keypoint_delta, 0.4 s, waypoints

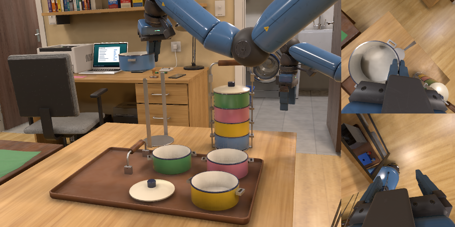R 439 367 1380, 0 100 0, 54 0 84, 94. L -65 131 1168, -15 89 44, 95 0 32, 8. Base. Camera 436, -1 27 96, 100 5 0

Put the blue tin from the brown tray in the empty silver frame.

R500500500 L530511550521500498534500513 B500500500
